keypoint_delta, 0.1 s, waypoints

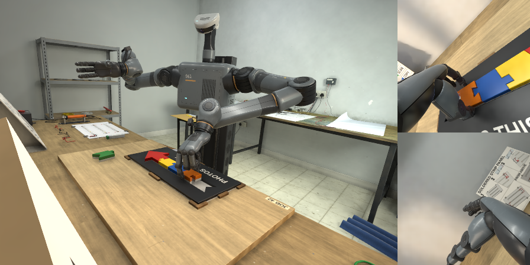R -413 -5 900, 3 2 -100, -99 14 -2, 96, tips 17 -13 122, 29 106 124, 6 107 125, -18 107 121. L -10 311 657, 10 99 -10, 60 2 80, 30, tips 17 -13 123, 26 -73 125, 6 -45 64, -14 -43 56. Base. Camera 1209, 2 26 97, 100 -6 0

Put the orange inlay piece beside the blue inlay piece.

R500500500 L500499500490500488509501512t500497500i499504500m500500500r500501500 B501500500
